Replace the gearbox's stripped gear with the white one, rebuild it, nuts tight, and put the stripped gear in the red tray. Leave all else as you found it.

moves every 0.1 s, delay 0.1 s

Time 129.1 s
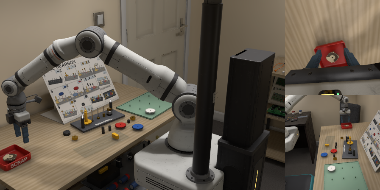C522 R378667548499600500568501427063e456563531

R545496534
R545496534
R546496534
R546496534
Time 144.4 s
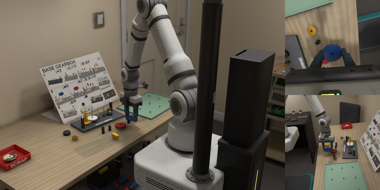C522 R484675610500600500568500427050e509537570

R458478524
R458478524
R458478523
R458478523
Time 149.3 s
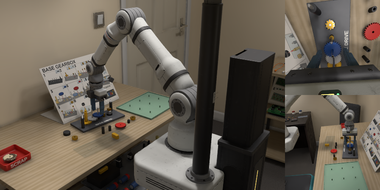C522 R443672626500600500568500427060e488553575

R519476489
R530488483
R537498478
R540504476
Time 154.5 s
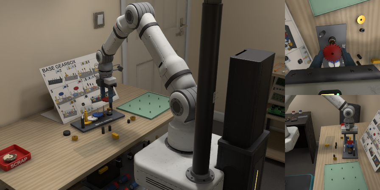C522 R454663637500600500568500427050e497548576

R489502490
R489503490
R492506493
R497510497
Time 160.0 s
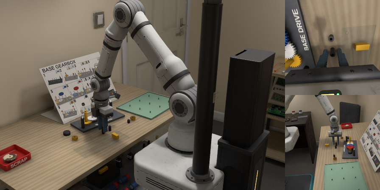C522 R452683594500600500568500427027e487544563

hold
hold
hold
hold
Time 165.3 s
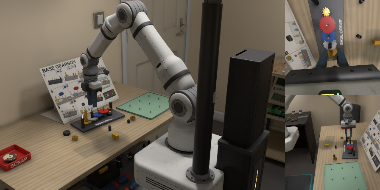C522 R440662617500600500568500427027e490544566

R534527471
R534528471
R530524475
R522518482
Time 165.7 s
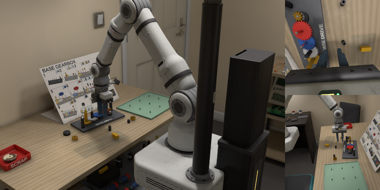C522 R453672606500600500568500427027e494541564

R513510490
R505504496
hold
R500500500
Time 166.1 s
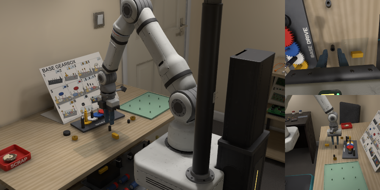C522 R460677601500600500568500427027e494540564

hold
R500502500
R500506500
R500512500
R500516500
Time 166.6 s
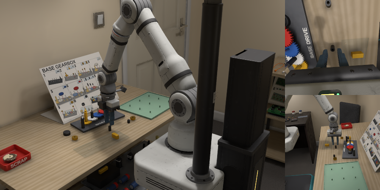C522 R460678601500600500568500427027e494541565

R500515500
R501511500
R500506500
R500503500
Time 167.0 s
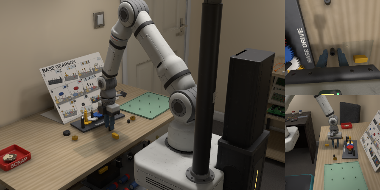C522 R460684601500600500568500427027e491545568

hold
hold
R500499500500500500473
hold
hold
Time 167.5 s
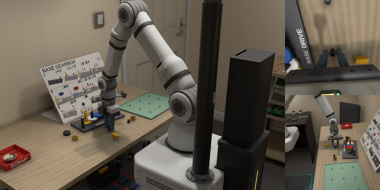C522 R460685601500600500568500426027e491545568

hold
hold
hold
hold
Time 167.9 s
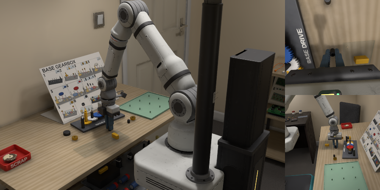C522 R460685601500600500568500427013e491545568

hold
R501496500
R500490501
R495478509
R488468519
R483463529
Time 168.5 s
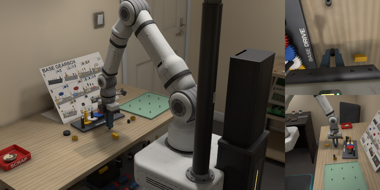C522 R459681602500600500568500427013e493543566

R479464535
R478466538
R478469537
R480479534
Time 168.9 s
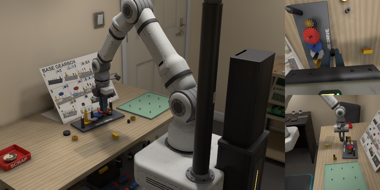C522 R451666616500600500568500427013e495541567

R483492528
R490503516
R496506506
hold
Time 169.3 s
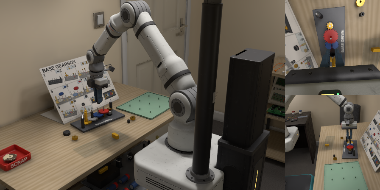C522 R444661627500600500568500427013e493546571

hold
hold
R498505497
R497509496
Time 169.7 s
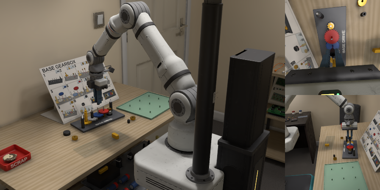C522 R444662627500600500568500427013e492547571

R497510497
R499507499
R500506500
R500506500
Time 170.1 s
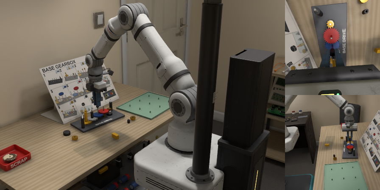C522 R443665626500600500568500427013e491548572

R500505500
hold
hold
hold
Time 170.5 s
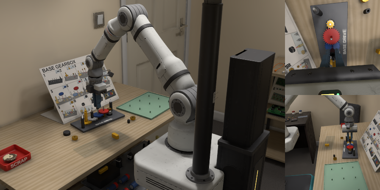C522 R443667626500600500568500427013e490549572

R500504500
R500509500
R500515500
R500517500
R500514500
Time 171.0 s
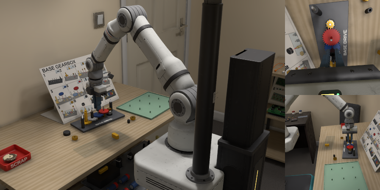C522 R443671626500600500568500427013e489551574

R500510500
hold
hold
R500501500500500500510
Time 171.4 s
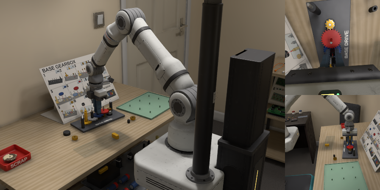C522 R443675626500600500568500427013e488553575

hold
hold
hold
R501498500
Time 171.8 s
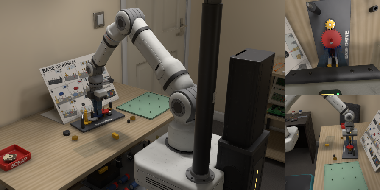C522 R443675626500600500568500427023e488553575

R501490500
R500482500
R500472499
R503469499500500500504
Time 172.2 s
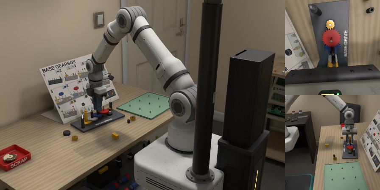C522 R443670626500600500568500427023e489551574

R518477498
R536491496
R549505494
R554514492
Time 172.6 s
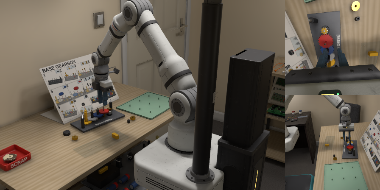C522 R453663625500600500568501427027e495544570

R556519492
R554520493
R545525494
R533529495
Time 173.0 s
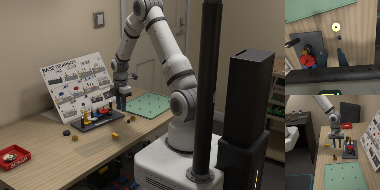C522 R475671622499600500568501427027e505540572

R518523497
R506513499
hold
hold
